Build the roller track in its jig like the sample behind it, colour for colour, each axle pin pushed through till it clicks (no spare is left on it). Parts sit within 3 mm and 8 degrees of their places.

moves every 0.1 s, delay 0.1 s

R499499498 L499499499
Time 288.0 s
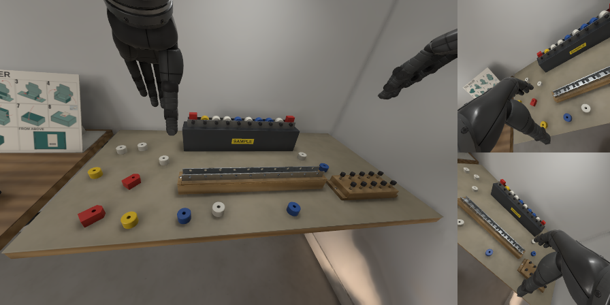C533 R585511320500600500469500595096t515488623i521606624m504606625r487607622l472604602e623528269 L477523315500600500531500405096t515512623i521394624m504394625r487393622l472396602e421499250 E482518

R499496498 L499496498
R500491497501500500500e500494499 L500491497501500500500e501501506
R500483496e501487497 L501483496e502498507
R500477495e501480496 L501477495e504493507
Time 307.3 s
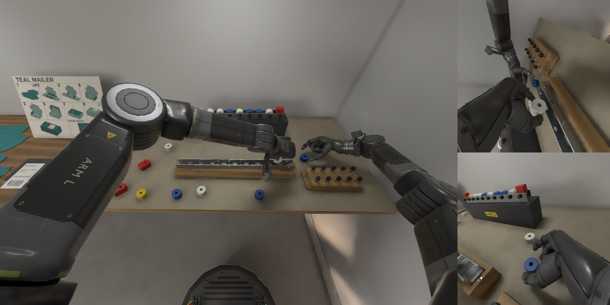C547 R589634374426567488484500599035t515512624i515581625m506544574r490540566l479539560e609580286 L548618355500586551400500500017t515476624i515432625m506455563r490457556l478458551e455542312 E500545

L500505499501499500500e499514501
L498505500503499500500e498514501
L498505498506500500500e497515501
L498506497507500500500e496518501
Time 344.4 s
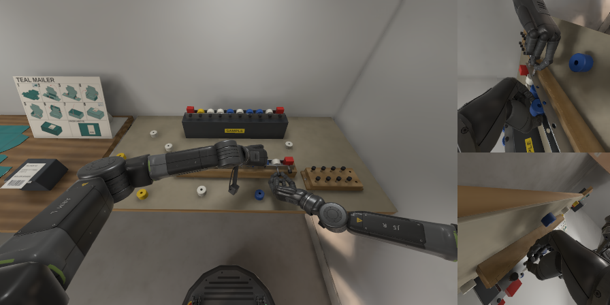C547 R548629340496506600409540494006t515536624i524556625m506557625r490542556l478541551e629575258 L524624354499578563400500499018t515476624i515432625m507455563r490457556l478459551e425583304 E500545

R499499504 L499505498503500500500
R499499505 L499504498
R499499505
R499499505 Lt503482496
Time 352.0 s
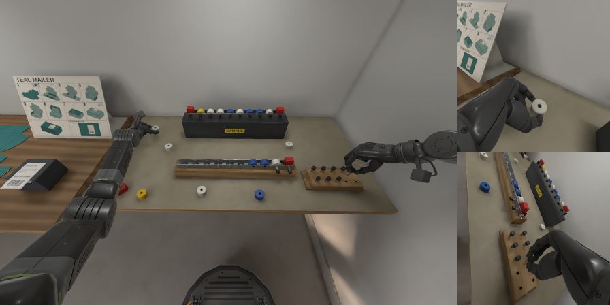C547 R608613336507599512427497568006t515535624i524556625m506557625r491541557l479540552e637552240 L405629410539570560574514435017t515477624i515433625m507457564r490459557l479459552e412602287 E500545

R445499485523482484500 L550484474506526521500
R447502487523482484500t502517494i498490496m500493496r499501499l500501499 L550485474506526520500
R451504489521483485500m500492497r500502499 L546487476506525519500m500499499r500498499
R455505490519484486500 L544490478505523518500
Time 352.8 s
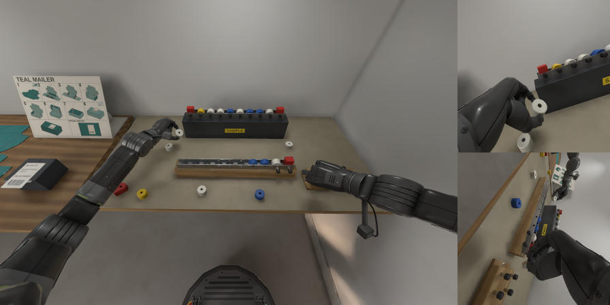C547 R571614329524568569404504529006t515535624i524556625m507557625r490543556l478542551e637554240 L442619392533582548505549413018t515477624i515433625m507455562r490457556l478458551e397601276 E500545

R453512496522483485500 L547491475505524519500
R450515498523482484500 L553490473506526522500
R451519502524482483500 L555491472506527523500
R457521507523483484500e481536534 L556493471506528523500
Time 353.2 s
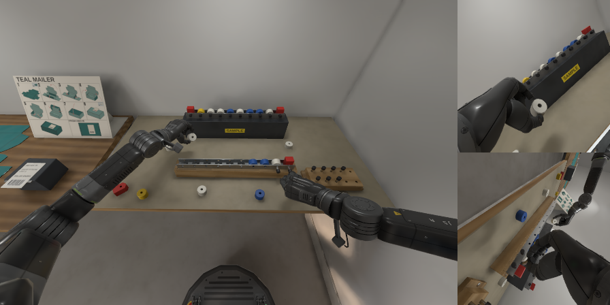C547 R553618328516541590402518510006t515535624i524556625m507557625r490543556l478542551e634564252 L460616382525586544465551422018t516477624i515433625m507455562r490457556l478458551e394595279 E500545

R467521511519485487500 L555494471506528522500
R478519513515488489500 L556494471506528522500
R488516513511491492500t503517494m499492496 L556495470506528522500
R495511511508493494500 L556496470506528522500
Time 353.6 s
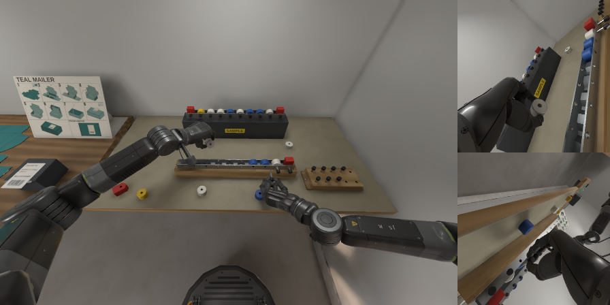C547 R538625332502514599406535497006t515535624i524556625m507557625r490543556l478542551e627577263 L482614371514588544425539447018t516477624i515433625m507455562r490457556l478458551e397588287 E500545

L553499472506526521500e528480530
L548501474505524519500
L540504477504520517500
L531506482504517514500
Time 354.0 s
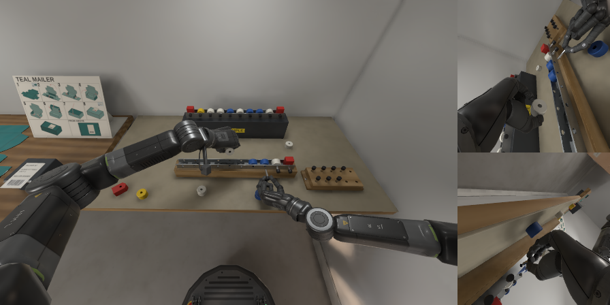C547 R537628335497507600409540494006t515535624i524556625m506557625r490543556l478542551e625579264 L502613360505587548403516481018t516477624i515433625m507455562r490457556l478458551e407580298 E500545

L521509488503513510500
L512508493502509506500
L505505496
hold
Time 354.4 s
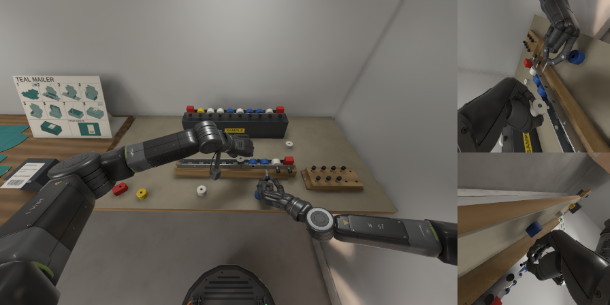C547 R537628335497507600409540494006t515535624i524556625m506557625r490543556l478542551e625579264 L512617355501586551400501500018t516477624i515433625m507455562r490457556l478458551e415577303 E500545

hold
L499499499500500500500
R499499500
R499499502 L499501499500499500500
R498498504 L499503500499498500500
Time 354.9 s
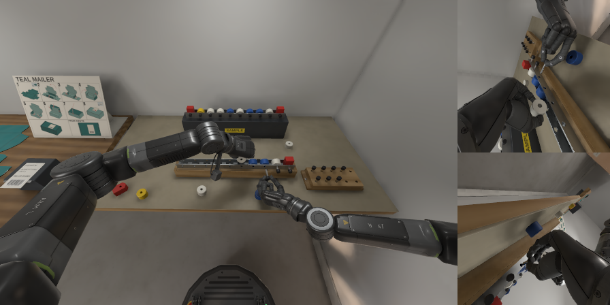C547 R537628335497507600409540494006t515535624i524556625m506557625r490543556l478542551e625579264 L512617355501586552400500501018t516477624i515433625m507455562r490457556l478458551e416577304 E500545

R498498505 L499505500500498501500
R498499505 L499505500502499501500
R499499505 L499505499504500500500
R499499505 L499505498506500499500
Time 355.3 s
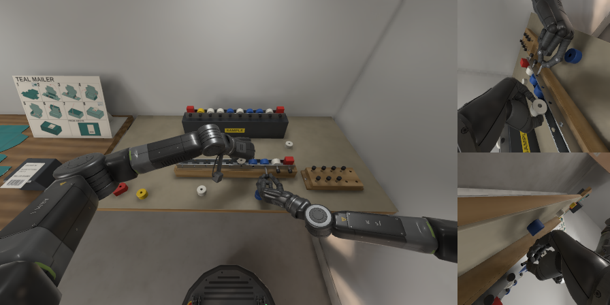C547 R536628337497507600409540494006t515535624i524556625m506557625r490543556l478542551e624579265 L512620355499585552400499499018t516477624i515433625m507455562r490457556l478458551e417578303 E500545

R499498505 L499505497507500500500
R498499504 L499505497508500500500
R499499504 L499505496507500500500
R499499504t504517494i497489496m499493497 L499506497506500500500
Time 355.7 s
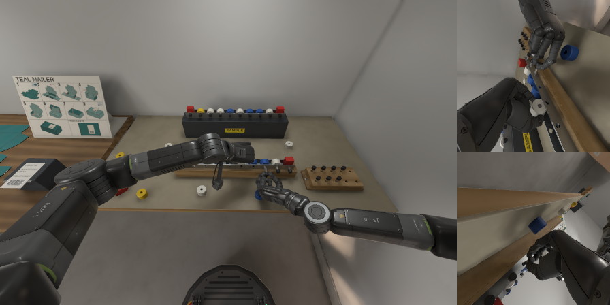C547 R536628339497507600409540494006t515535624i524556625m506557625r490543556l478542551e624579266 L512622355499580560400499499018t516477624i515433625m507455562r490457556l478458551e416582302 E500545

R500498504 L499506497505500500500
R499498504 L500505498504500499500
R499499504 L499505498503500499500
R499499504 L499504498502500500500
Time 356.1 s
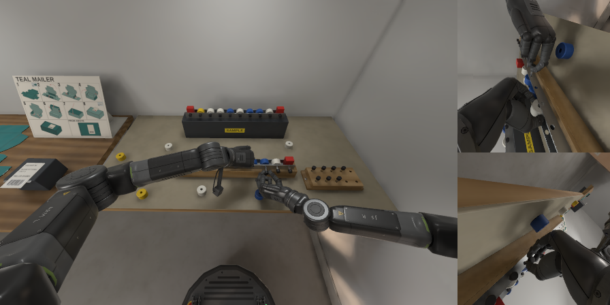C547 R536628341497507600409540494006t516535624i524556626m505556625r490543556l478542551e624579267 L512624354499576565400500499018t516477624i515433625m507455562r490457556l478458551e415585300 E500545

R499499505
R500499506 L500500499501500500500
R500499507
R500499507
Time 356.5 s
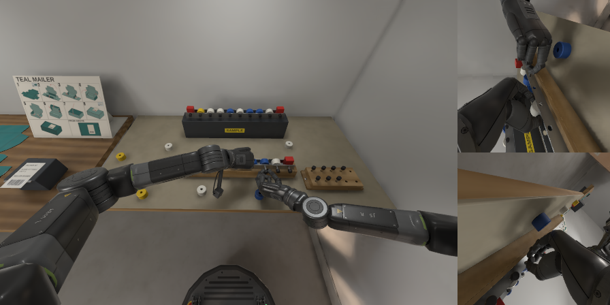C547 R536628343496507600409540494005t516535624i524556626m505556625r490543556l478542551e623579268 L512625354499575566400500499018t515477624i515433625m507455562r490457556l478458551e415587299 E500545

R499499505
Rt502517494m500495497
hold
hold
R499499500t501510497i499493497m500497499 L499500499t501488497i502511497
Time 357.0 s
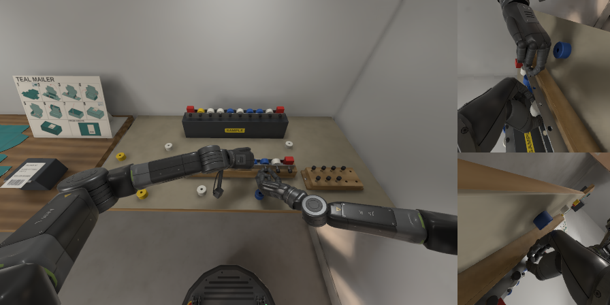C547 R536628344496507600409540494005t516535624i524556626m505556624r490543556l478542551e623579268 L513625354499575566400500499018t515477624i515433625m507455562r490457556l478458551e415587299 E500545

R499499498t500502500i500499500m500499500 L499501499t500498500i500502500
Rt500499500i500501500m500501500 Lt500501500i500499500
Rt500499500i499501500m500501500 L499500499t500501500i500498500
R500499498t500498500i499502500m500502500 L499496500t500501500i500498500
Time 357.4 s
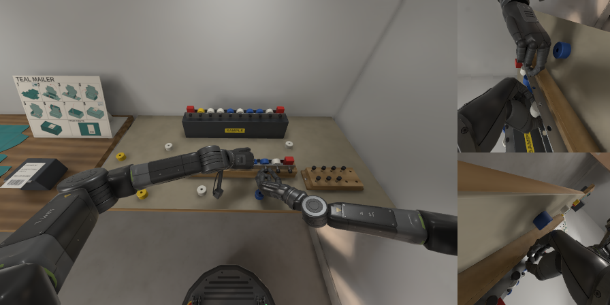C547 R536628344497507600409540494009t516534624i524558626m505557625r490543556l478542551e623579268 L512626354500575566400500499021t515480625i515433625m507455562r490457556l478458551e415587299 E500545

R500499496t500498500i500502500m500503500 L500492500t500502500i500497500
R499499492t500493500i500510500m500509500r500498502l500499502 L500485500t501506500i501490500m500501503r500502502l500501501
R499499488i500510499m500509500r500499504l500499503e502498497 L499482499500499500500t500509500i500488500m500502507r500501504l500501503
R499499483i500506499m501506500r500497504l501497504e503498495 L499483499496496497500t500506500m499501508r500502507
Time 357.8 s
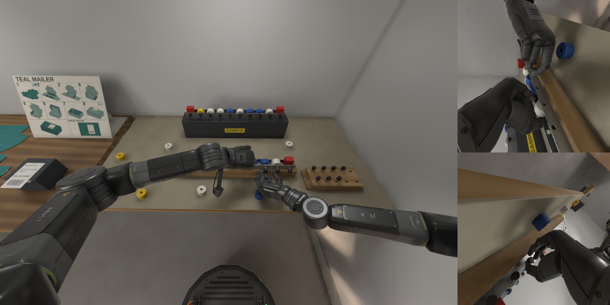C547 R536628342497507600409540494020t516529624i524564626m505564625r490542557l478541552e623579267 L512622354499575566400500499028t515484625i515425626m507456564r490458557l478459552e415586299 E500545

R500498482500501500500r500499506l501499505e504498494 L500489498491493493500m499501507l501501505
R504497481496504503500r500499503 L501493496487489489500m500500505r500500504
R510495483492507507500t499499500r500500502l500500503 L502495494483486485500r500500502l500500503
R521492488488511511500r500500502 L504496492480483483500r500500502l500500502
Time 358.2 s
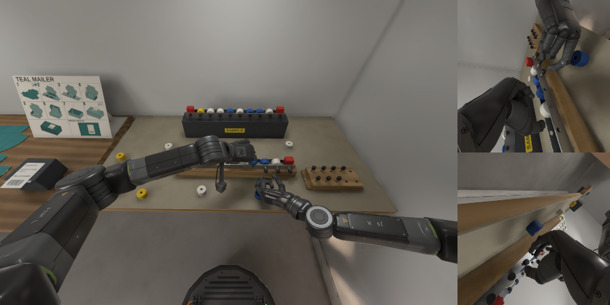C547 R538628335500510599407538496026t516526624i524568625m506567625r490540563l479540557e625578265 L513619353501583556401510487035t515488625i515419625m506457573r490459564l479460557e415585300 E500545

R531490494485515514500l500500502 L504498491478481481500e503515492
R541488500481518516500r500500502 L505500490477481481500r500501501
R546487505479520518500r500500502 L504502489477480480500r500501501l500500501
R548487509478521519500 L504504488477480480500
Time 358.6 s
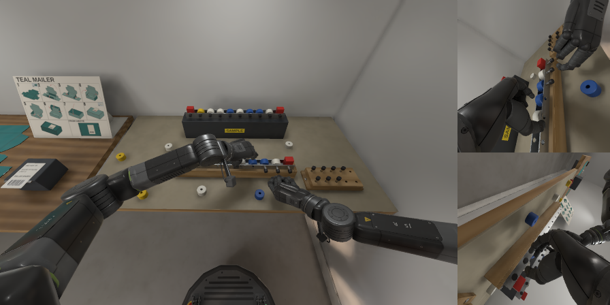C547 R552625333516534593402520509027t515526624i524568625m506568625r490540565l478539559e630571257 L516619349513595530413525458035t515488625i515419625m507457574r490460565l478460559e416591297 E500545

R549487511478521519500 L504504488477480480500
R547488512479520518500 L504505488478482482500l501501501
R544489512480519517500 L504506488479483483500
R542491512481518517500 L505507487481484483500
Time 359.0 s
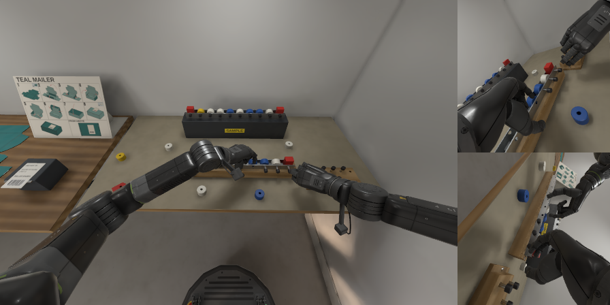C547 R571622337526564572406501533027t515526624i524568625m506568625r490540566l478539560e635560248 L518621343533594506435527429035t515488625i515419625m507457574r490460566l479461560e417601290 E500545

R540492512482517516500 L505508487482484484500
R539493512482517515500 L505509486482485485500
R539494512482517515500 L506510484482485485500
R540495513481517516500 L507511483483485485500
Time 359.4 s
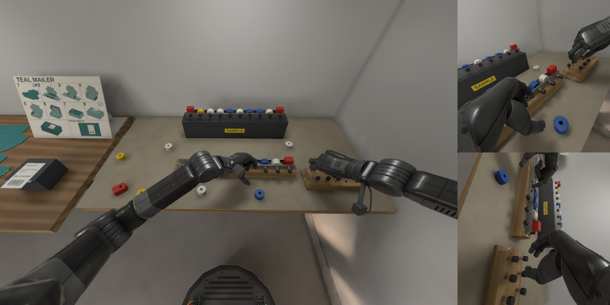C547 R588620341525584548417493555027t515526624i524568625m506568625r490540566l478539560e636555245 L521624337553585493458519411035t515488625i515419625m507457574r490460566l479461560e420610282 E500545

R543496515480518517500 L507514481484486486500
R546497516479519518500e498496516 L508517479485488487500
R544499516480518518500 L508517481488490490500
R539502515483517516500 L506516487492493494500
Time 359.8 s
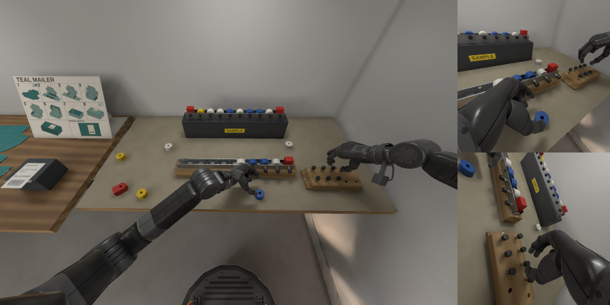C547 R605620346512598518435494576027t515526624i524568625m506568625r490540566l478539560e635554248 L525630329570571487477504403035t515488625i515419625m507457574r490460566l479461560e423620270 E500545

R529507511486514513500 L503511493496497497500
R519511507489511509500
R509509504493506506500
R503504501497503502500
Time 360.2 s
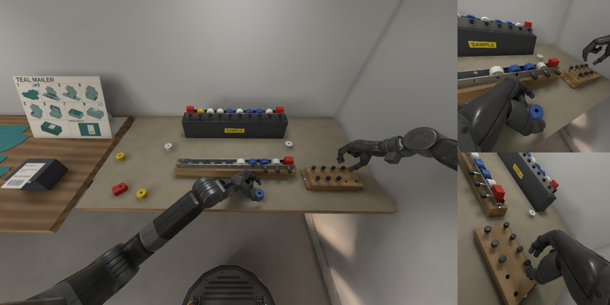C547 R615623350496600499450499586027t515526624i524568625m506568625r490540566l478539560e633554256 L527634327573567486482500402035t515488625i515419625m507457574r490460566l479461560e425624264 E500545

L499499499
R499499499
hold
R499500500t500503500i500498500m500497500 L499501499t500497500i500503500
R499505500t500505500i500497500m500496500 L499506500t500495500i500505500
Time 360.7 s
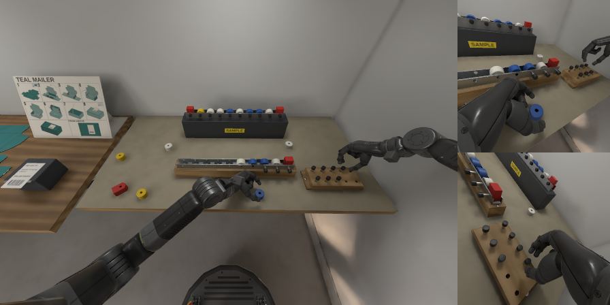C547 R616624350495600497451500587027t515526624i524568625m506568625r490540566l478539560e633555257 L527634327573567486481500402035t515488625i515419625m507457574r490460566l479461560e425624264 E500545

R499510501i500497500m500496500 L499511500501499499500i500505500
R499512501t500504500i500497500m500496500 L500513499t500496500i500505500
R498509500t500504500i500496500m500496500 L500512499t500496500i500506500
R499504499t500504500m500496500 L499508500t500496500i500506500
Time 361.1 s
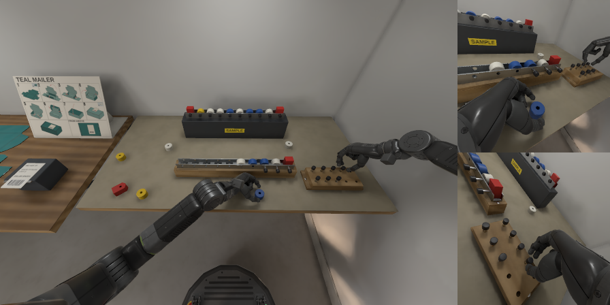C547 R616627350495600497451500587018t515531624i524564625m506563625r490540566l478539560e632556258 L527637327573567487482501402028t515483625i515425626m507457574r490460566l479461560e425624262 E500545

Rt500504500i500496500m500496500 L499505500t500495500i500506500
Rt500504500i500496500m500496500 Lt500495500i500506500
Rt500499500i500496500m500501500 Lt500495500i500506500
Ri500496500m500501500 Lt500496499i501505499l500500499
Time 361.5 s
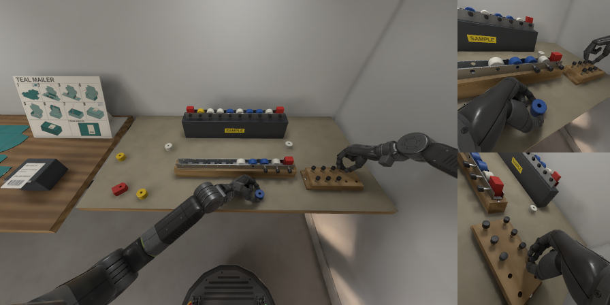C547 R616629350495600497451500587010t515534625i524560625m506559625r490540566l478539560e632556258 L527640327574567487482501402020t515479625i515431626m507457574r490460566l479461560e425625261 E500545

R499498500t500507498i500499500m500497499 Lt501489498i502511497m500500498r500499498l500500498
R499494500t501515496i499498499m500493498r500500497l501500498 Lt501482495i503517494m500500497r500500497l501500497
R499489500t501512497m500494498 Lt501481495i502518494m500500497r500500497
R499483500t501511496i499495498m499493497r500500497l501500497 L499496499t501480495i502519495m500500497r500500497l501500497
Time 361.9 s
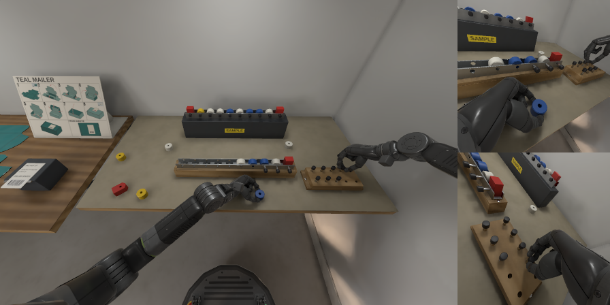C547 R616628350496600497451500587008t515536624i524559625m507559626r490540565l478539559e632556258 L527640327573567487482501402017t515478625i516433625m507457572r490460564l479461558e425625261 E500545

R499479499t501511496r500500497 L499492499m500500497r500500497e498497505
R499476499m499492496r500500497l501500498 L499486500i503519494m500500497r500500497l500500498e499496507
R498475499501499499500t501512496i499494498r500500497l500500498 L499483500501501501500m500500497r500500497l500500498
R494475498504496497500m500493497r500500497l500500498 L499483500503504503500
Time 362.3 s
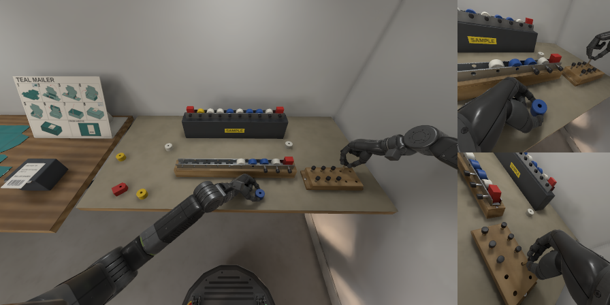C547 R616621350496600498451500587006t515537624i524558625m506558625r490540561l479539556e633554257 L527638327573567487482501402017t515477624i515434626m507457568r490460561l479461555e425624262 E500545

R488475495507493493500 L498484502507507506500t502480495m500500497r500499497l500499498
R476476491511489490500r500501498l500501498 L496482504511511509500
R464478486515486487500 L494478507514514511500
R452484482518483485500 L491476510516517514500m500499498r499499499l500499499
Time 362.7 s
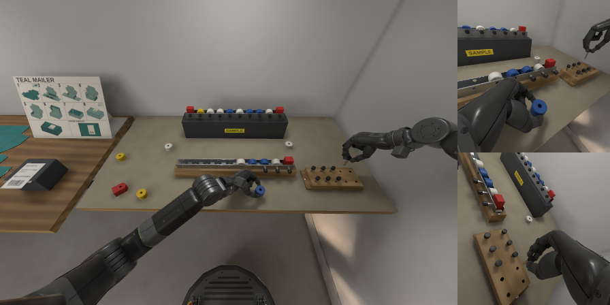C547 R612612349504600506444497583006t516537624i524558625m506558625r490540558l479540553e634552252 L526632327567573487474507404017t515477624i515434625m507456565r491459557l479460552e423621268 E500545

R445490480520482483500r499501498l500501498 L488476513518519515500
R441497479520481483500 L486477515520520516500
R441501479520481482500 L484479517520520516500m500499500r500498499l500499499
R441504480520480482500t500511496r500502499 L484481517520520516500
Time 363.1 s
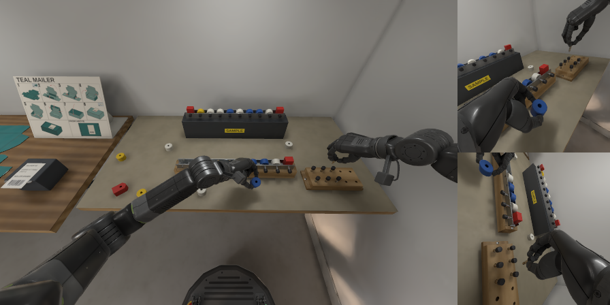C547 R593607343520592534425492565006t516537624i524558625m506558625r490541556l478541551e636552243 L522623333548587492448521417018t515477624i515434625m507456563r490459557l478459552e417609282 E500545

R443506482520481483500t500512496 L484484517519520516500
R444509483520481483500 L483485518519520516500
R443511483521480482500 L482486518520520516500
R443512485521480482500 L481488519520520516500
